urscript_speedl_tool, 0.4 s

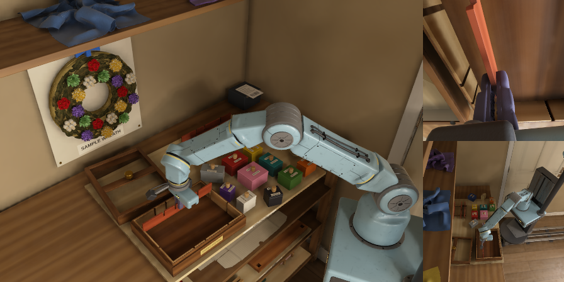R -105 927 889, -4 100 4, 66 6 -75, 3. Camera 1015, 0 60 80, 100 0 0

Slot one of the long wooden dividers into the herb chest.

speedl(in_tool([-0.004, -0.006, 0.007, -0.15, -0.01, 0.02]), a=5)
rq_move(255)
